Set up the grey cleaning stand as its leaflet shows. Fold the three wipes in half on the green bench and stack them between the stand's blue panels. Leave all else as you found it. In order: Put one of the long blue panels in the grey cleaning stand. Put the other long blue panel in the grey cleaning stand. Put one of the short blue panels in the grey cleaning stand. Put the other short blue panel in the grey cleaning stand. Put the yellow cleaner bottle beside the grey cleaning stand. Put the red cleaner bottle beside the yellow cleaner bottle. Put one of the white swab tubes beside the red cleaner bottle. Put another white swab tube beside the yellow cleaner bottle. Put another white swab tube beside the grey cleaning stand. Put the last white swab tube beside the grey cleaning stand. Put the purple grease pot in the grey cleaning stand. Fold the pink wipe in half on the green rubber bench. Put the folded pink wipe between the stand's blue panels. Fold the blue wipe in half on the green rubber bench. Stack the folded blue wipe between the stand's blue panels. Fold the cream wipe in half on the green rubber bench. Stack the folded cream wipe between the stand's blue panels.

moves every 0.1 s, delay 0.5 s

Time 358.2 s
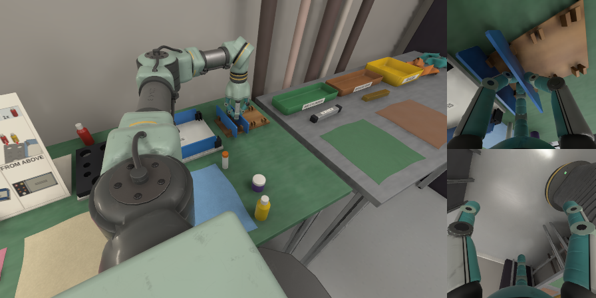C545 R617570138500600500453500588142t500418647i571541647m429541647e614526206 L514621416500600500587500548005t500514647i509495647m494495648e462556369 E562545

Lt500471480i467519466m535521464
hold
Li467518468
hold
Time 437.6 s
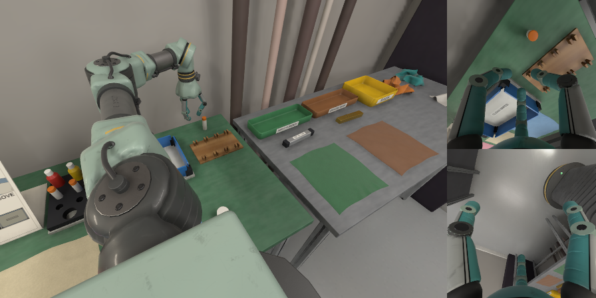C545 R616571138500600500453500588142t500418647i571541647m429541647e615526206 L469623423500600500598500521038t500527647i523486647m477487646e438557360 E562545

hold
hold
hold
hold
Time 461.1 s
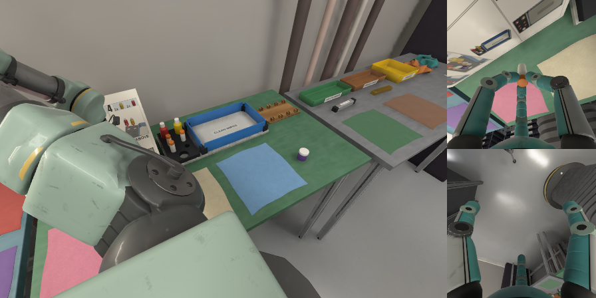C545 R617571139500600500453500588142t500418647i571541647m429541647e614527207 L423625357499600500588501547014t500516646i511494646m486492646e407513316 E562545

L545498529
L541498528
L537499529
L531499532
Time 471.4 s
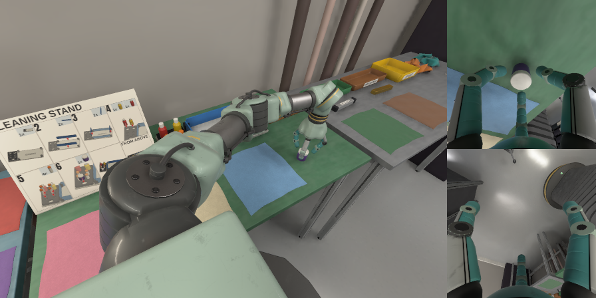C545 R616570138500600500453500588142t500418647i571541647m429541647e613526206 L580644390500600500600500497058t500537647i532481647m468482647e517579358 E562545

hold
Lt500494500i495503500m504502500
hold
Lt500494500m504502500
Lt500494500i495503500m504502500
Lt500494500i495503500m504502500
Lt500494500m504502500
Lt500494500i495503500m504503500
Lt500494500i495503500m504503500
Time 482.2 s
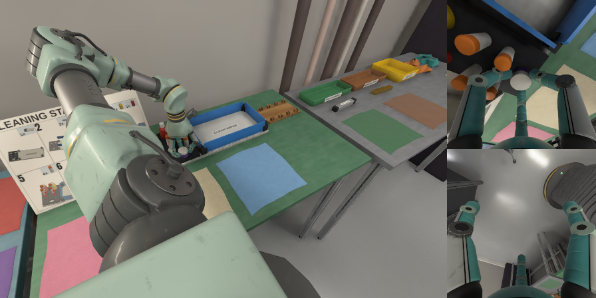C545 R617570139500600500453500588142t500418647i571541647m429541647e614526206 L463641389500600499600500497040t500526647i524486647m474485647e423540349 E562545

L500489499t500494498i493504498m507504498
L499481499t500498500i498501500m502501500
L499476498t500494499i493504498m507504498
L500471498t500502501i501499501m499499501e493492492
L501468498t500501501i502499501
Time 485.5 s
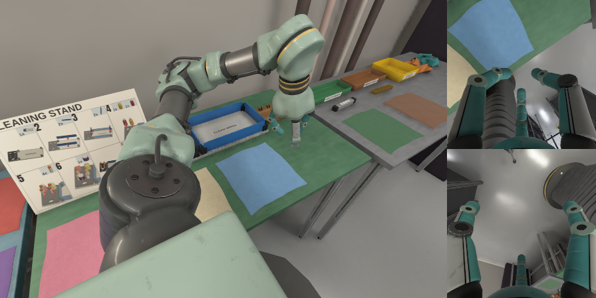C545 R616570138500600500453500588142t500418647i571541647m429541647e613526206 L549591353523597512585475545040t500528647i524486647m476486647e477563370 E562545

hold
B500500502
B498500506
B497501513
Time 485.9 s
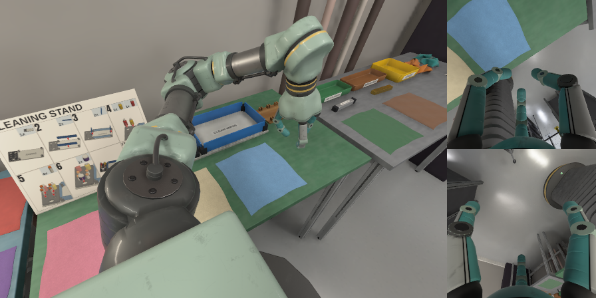C545 R616570138500600500453500588142t500418647i571541647m429541647e614526206 L550591352523597512585474546040t500528647i524486647m476486647e478563370 E562545

B495501521
B493501528
B490501535
B489502542
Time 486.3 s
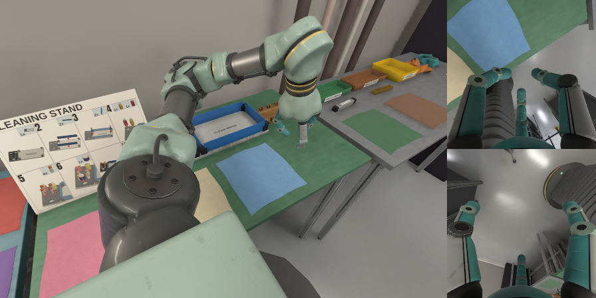C545 R616571138500600500453500588142t500418647i571541647m429541647e613526206 L550591352523597512585474546040t500528647i524486647m476486647e477563370 E562545

B488502549
B487502555
B485502560
B483503566
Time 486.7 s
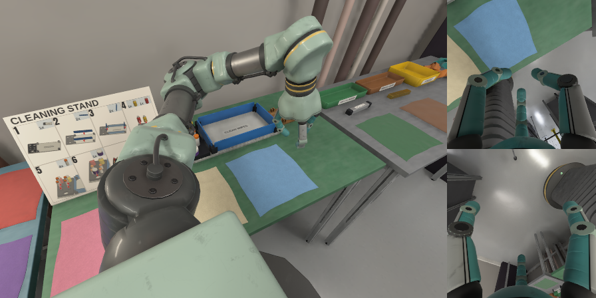C545 R616571138500600500453500588142t500418647i571541647m429541647e613526206 L550591352523597512585474546040t500528647i524486647m476486647e477563370 E562545

B482503571
B481503576
B480502579
B479503582
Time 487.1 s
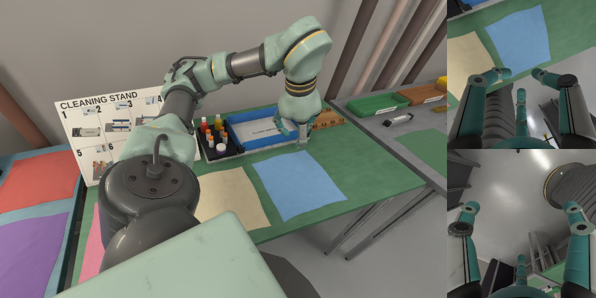C545 R616571138500600500453500588142t500418647i571541647m429541647e613526206 L550591352523597512585474546040t500528647i524486647m476486647e477563370 E562545

B478503585
B478503588
B477502589
B477502590
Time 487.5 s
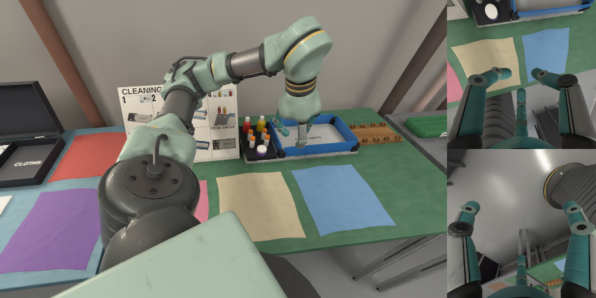C545 R616570138500600500453500588142t500418647i571541647m429541647e613526206 L550591352523597512585474546040t500528647i524486647m476486647e477563370 E562545

B477503591
B477503591
B477503589
B478503588
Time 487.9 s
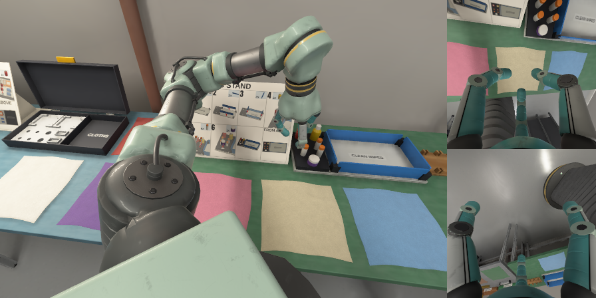C545 R616570138500600500453500588142t500418647i571541647m429541647e614526202 L550591352523597512585474546040t500528647i524486647m476486647e483563370 E562545

B479503586
B479502583
B479502580
B480502577
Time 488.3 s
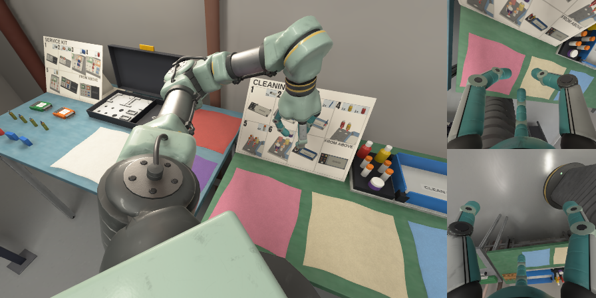C545 R616570138500600500453500588142t500418647i571541647m429541647e614526202 L550591352523597512585474546040t500528647i524486647m476486647e483563370 E562545

B482503572
B483503567
B485502562
B486502556
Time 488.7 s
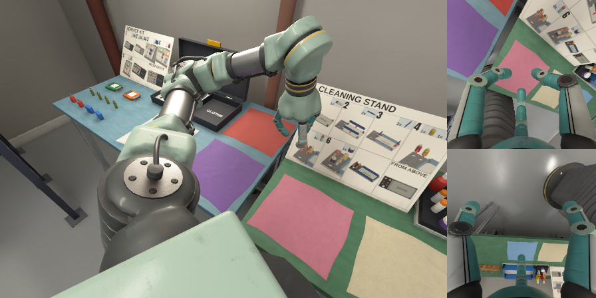C545 R616570138500600500453500588142t500418647i571541647m429541647e614526205 L550591352523597511585474546040t500528647i524486647m476486647e478563370 E562545

B488502550
B489502544
B490501537
B492501530
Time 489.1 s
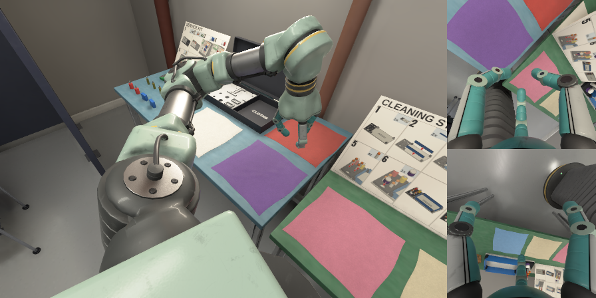C545 R617570138500600500453500588142t500418647i571541647m429541647e614526203 L550591352523597512585474546040t500528647i524486647m476486647e482563370 E562545

B494501523
B496501516
B498501508
hold
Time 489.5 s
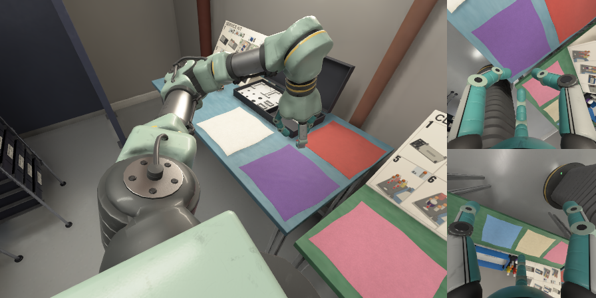C545 R617570138500600500453500588142t500418647i571541647m429541647e614526205 L550591352523597512585474546040t500528647i524486647m476486647e480563370 E562545

hold
hold
hold
hold
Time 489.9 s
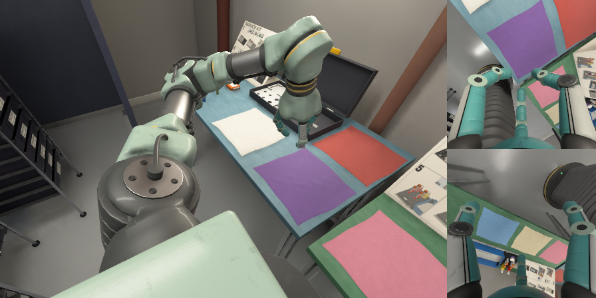C545 R617570139500600500453500589142t500418647i571541647m429541647e614526206 L550591352523597512585474546040t500528647i524486647m476486647e478563370 E562545

hold
hold
hold
R499500499
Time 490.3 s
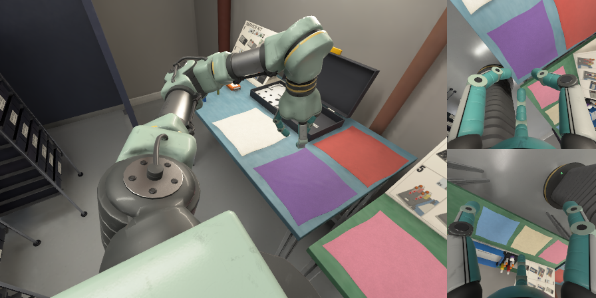C545 R616571138500600500453500588142t500418647i571541647m429541647e613526206 L550591352523597512585474546040t500528647i524486647m476486647e478563370 E562545

R499505499e500507502 L499504499e502506500
R499513499e500515501 L499512499e502514500
R499522499e500525502 L499522499e502524500
R499529499e501531501 L499529499e502529500
R499531499e501533502 L499531499e501531500
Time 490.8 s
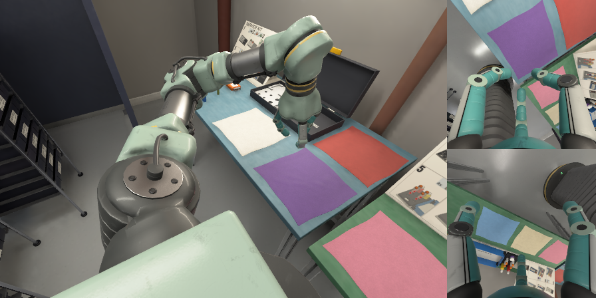C545 R616571138500600500453500589142t500418647i571541647m429541647e614526206 L550591352523597512585474546040t500528647i524486647m476486647e478563370 E562545

R499529499e501532501 L499529499e501529500
R499527499e501530501 L499527499e502528500
R499524499e500527501 L499523499e502526500
R499518499e498521501 L499517499e504522500
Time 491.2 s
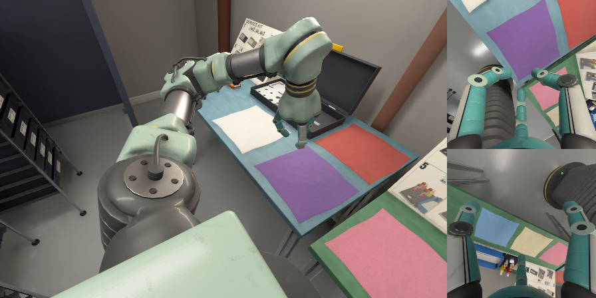C545 R616572138500600500453500588142t500418647i571541647m429541647e614526206 L550592352523597512585474546040t500528647i524486647m476486647e478562370 E562545

hold
hold
hold
hold
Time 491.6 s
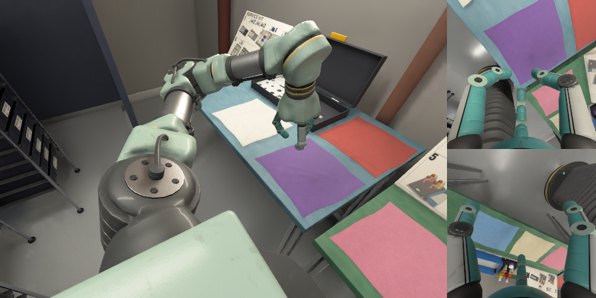C545 R616572138500600500453500588142t500418647i571541647m429541647e614528206 L550593352523597512585474546040t500528647i524486647m476486647e477564370 E562545

hold
hold
E498501
E482501
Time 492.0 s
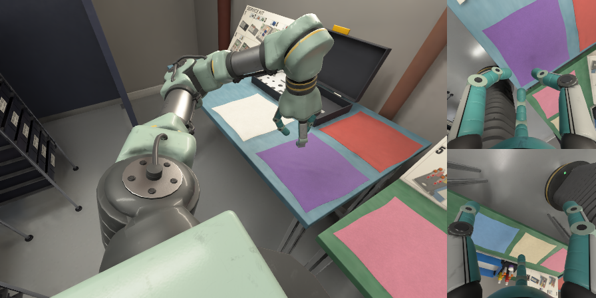C545 R616570138500600500453500588142t500418647i571541647m429541647e613526206 L550590352523597512585474546040t500528647i524486647m476486647e478563370 E562545

E453503
E418504
E386506
E362507
E351507
E354507
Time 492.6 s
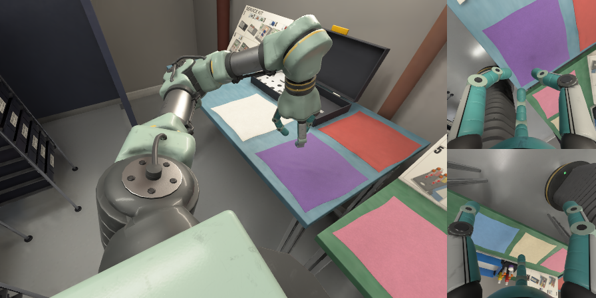C545 R619570142500600500451500587142t500418647i571541647m429541647e614526209 L546590354523597512584474548040t500528647i524486647m476486647e473563369 E560545

E371506
E400505
E436503
hold
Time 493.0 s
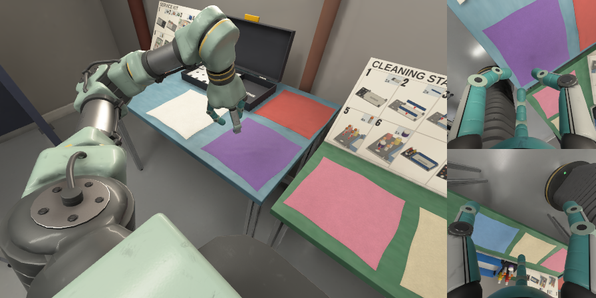C547 R647570215500600500413500550142t500418647i571541647m429541647e609525270 L477590360513597522547474584040t500528647i524486647m476486647e406562336 E530547

hold
hold
hold
hold
